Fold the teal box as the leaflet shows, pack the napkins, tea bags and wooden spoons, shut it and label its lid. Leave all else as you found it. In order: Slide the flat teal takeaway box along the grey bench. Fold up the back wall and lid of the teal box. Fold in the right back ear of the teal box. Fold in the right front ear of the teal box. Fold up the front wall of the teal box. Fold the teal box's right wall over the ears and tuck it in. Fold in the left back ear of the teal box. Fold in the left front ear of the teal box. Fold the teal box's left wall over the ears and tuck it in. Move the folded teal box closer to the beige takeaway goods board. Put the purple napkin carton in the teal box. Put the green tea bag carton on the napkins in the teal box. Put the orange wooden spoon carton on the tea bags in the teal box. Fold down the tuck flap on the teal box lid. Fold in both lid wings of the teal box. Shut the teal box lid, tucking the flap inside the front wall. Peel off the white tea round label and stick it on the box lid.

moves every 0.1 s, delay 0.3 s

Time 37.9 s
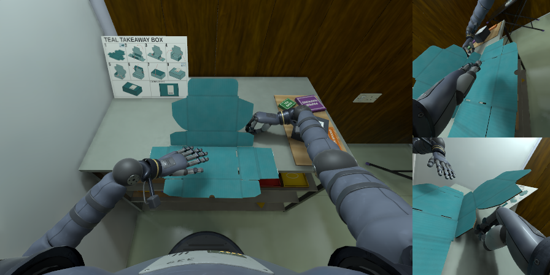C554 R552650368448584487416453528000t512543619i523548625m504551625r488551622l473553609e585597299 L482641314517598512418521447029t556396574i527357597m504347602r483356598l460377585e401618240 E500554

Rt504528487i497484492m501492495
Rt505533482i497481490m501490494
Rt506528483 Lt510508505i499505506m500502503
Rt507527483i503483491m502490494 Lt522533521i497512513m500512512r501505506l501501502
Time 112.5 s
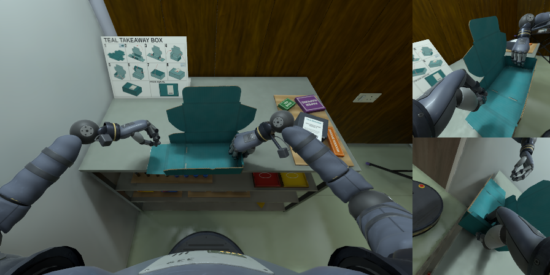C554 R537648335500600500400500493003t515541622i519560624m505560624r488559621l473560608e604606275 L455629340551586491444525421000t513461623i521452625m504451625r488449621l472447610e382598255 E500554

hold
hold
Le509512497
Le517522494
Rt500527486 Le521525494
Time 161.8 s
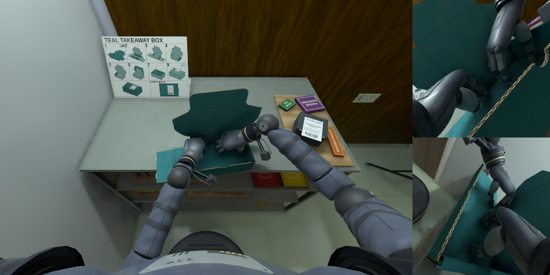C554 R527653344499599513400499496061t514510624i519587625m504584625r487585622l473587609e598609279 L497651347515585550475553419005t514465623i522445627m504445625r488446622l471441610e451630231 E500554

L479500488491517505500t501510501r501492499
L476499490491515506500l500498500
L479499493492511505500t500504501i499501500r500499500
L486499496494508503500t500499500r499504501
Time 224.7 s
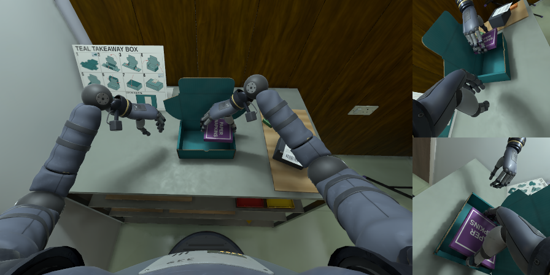C554 R512628355500600499400500504096t516485621i521607623m504606626r488605622l472601604e581601297 L452624350500600500412500453030t515476624i521431626m504431625r488431621l473429609e401606275 E500554

R501531501
R500523501
R500518500
R500514499t497505501i500497501m501494501r500497501
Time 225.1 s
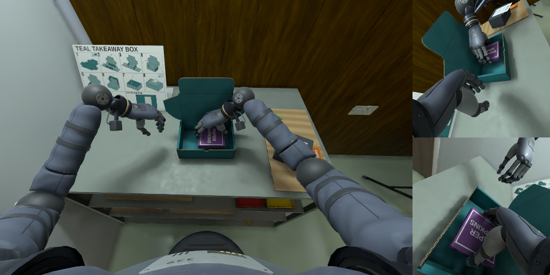C554 R508643357500600499400500500096t516485621i521607623m504606626r488605622l472601604e575604296 L452624350500600500412500453030t515476624i521431626m504431625r488431621l473429609e401606275 E500554

R500508500t499502500i500499500m500498500r500499500l500501500
Rt500499500i500501500m500501500r500501500
Rt500498499i500502499m500502499r500502499l500501499
Rt500497498i500503498m500503498r500503498l500503499
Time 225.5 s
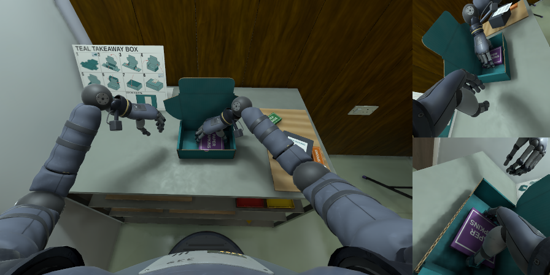C554 R508652357500600499400500500096t516485621i521607623m504606626r488606622l472601604e574606294 L452624350500600500412500453030t515476624i521431626m504431625r488431621l473429609e401606275 E500554

Rt500496498i500504497m500504497r500504497
Rt501493496i500507496m500510494r500508495l500511492
Rt498496498r500509494l500510493
Ri500504498r500507496
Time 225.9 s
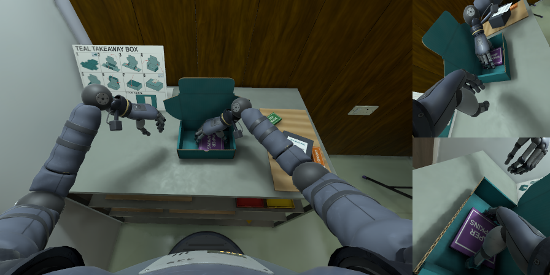C554 R508653357500600500400500500096t516482619i521610621m504608624r487608621l472603603e574606294 L452624350500600500412500453030t515476624i521431626m504431625r488431621l473429609e401606275 E500554

Rt499500500
Rt501499499l499503497
hold
hold
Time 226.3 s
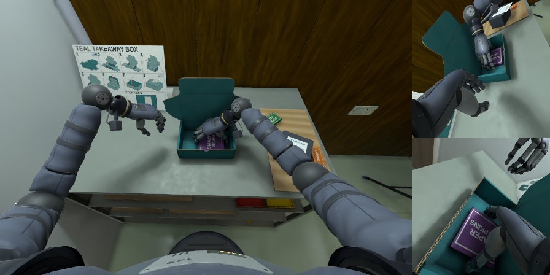C554 R508653357500600500400500500096t514476617i521617618m504618619r487618615l473612597e574606294 L452624350500600500412500453030t515476624i521431626m504431625r488431621l473429609e401606275 E500554

hold
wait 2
R500490499
R500479499
R501469499
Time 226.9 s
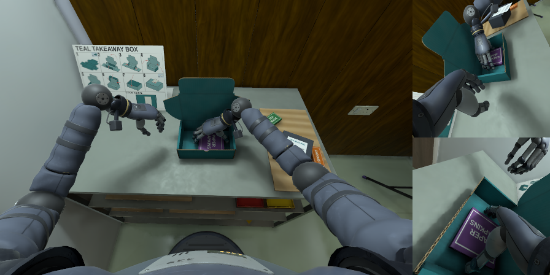C554 R508653357500600500400500500096t515476616i521617617m504618618r487619615l472613596e574606294 L452624350500600500412500453030t515476624i521431626m504431625r488431621l473429609e401606275 E500554

R501461498
R502458498500501500500
R507460497500502500500t500502502i500496503m500495503r500495503l499492506
R522470495500508500500t500511507i500488507m500487507r500487507l500484510
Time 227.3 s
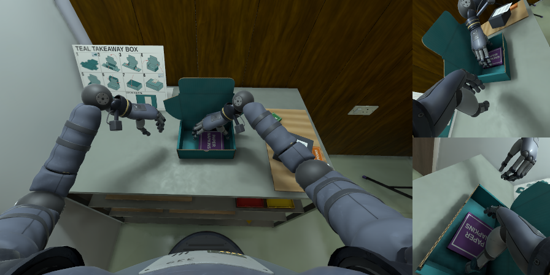C554 R508642357500600500400500500096t515476616i521617617m504618618r487619615l472613596e575605296 L452624350500600500412500453030t515476624i521431626m504431625r488431621l473429609e401606275 E500554

R537481492499514500500t500512507i500487507m500487506r500487506
R547489490499517500500i500486505m500488504r500488504
R549492490500517500500t500512503i500488502m500489501r500490501
R548494490500517500500t500512502m500488500r500487500l500499501
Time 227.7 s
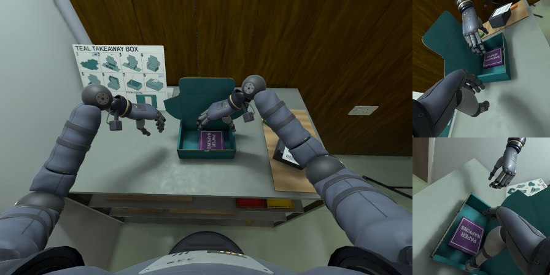C554 R515627355500600500400500509096t515481620i521610622m504610623r487610620l472601604e582601296 L452624350500600500412500453030t515476624i521431626m504431625r488431621l473429609e401606275 E500554

R547495491500518500500i500495500m500495500r500495500l500499501
R548495493499518500500t500505500i500495500m500495500r500495500l500497501
R549495497499518500500t500504500l500497501
R549498507500517499500t499500500i500499500m500499500
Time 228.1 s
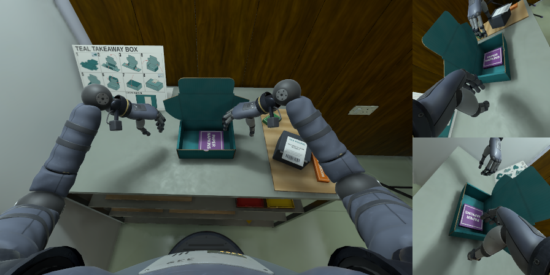C554 R535624351500600500406500535084t515497625i521596625m504595625r487595621l472597606e598603285 L452624350500600500412500453030t515476624i521431626m504431625r488431621l473429609e401606275 E500554

R547501518500515499500t500505500i500498500m500499500
R541503529500513500500t500502500i500499500
R536505537500511500500t500504500i500498500
R533506540500509499500t500499500i500501500
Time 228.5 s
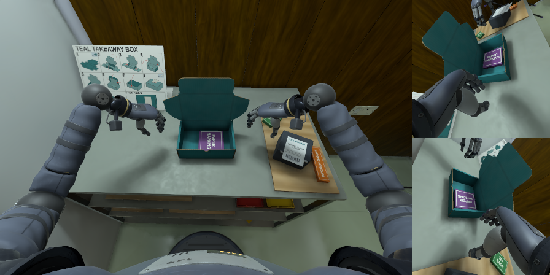C554 R557622352500600500419500559077t515500625i521592625m504593625r488592622l473593607e611601274 L452624350500600500412500453030t515476624i521431626m504431625r488431621l473429609e401606275 E500554

R532506541500509499500t500499500i500501500
R531506540500509500500
R529505538501508500500
R523504530501506499500
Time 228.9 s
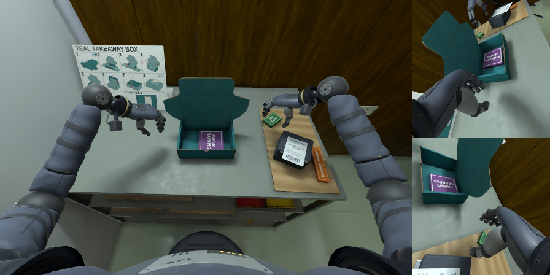C554 R573624368500600499430500571073t515503625i521591625m504592625r488592622l473593607e611598278 L452624350500600500412500453030t515476624i521431626m504431625r488431621l473429609e401606275 E500554

R515503521501504499500
R507501511
R502500503
hold
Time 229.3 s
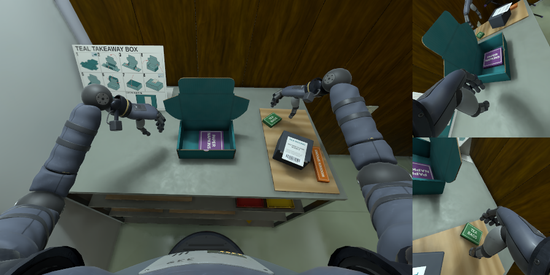C554 R585627382499600499438500579074t515502625i521591625m504592625r487592622l473593607e607593287 L452624350500600500412500453030t515476624i521431626m504431625r488431621l473429609e401606275 E500554

hold
R499510502t500499500r500499500
R498521504t500504500i500497500m500499500
R495531507t500501500i500499500
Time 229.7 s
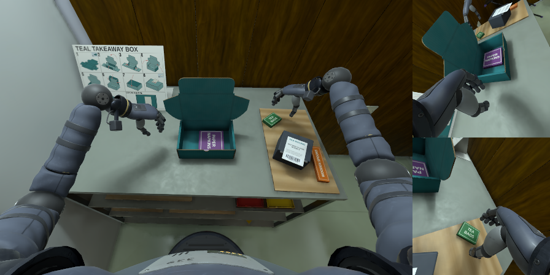C554 R586627384500600500439500579074t515502625i521591625m504592625r487592622l473593607e606592289 L452624350500600500412500453030t515476624i521431626m504431625r488431621l473429609e401606275 E500554

R494536509t500503500i500498500m500498500
R493535510t500499500i500501500m500499500l500498501
R493530509m500501500
R495523505t500498500m500501500l500499500
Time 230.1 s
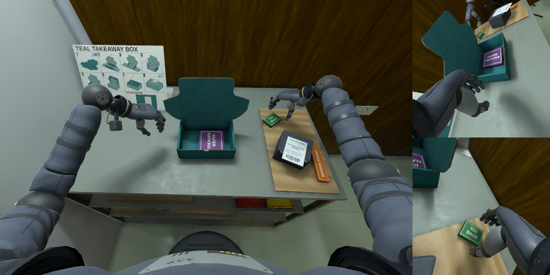C554 R584637387500600500439500579071t515504625i521590625m504591625r488591622l473593607e603594290 L452624350500600500412500453030t515476624i521431626m504431625r488431621l473429609e401606275 E500554

R499517502l500501500
R500510500500500500500
Rl500500501
Rl499500500
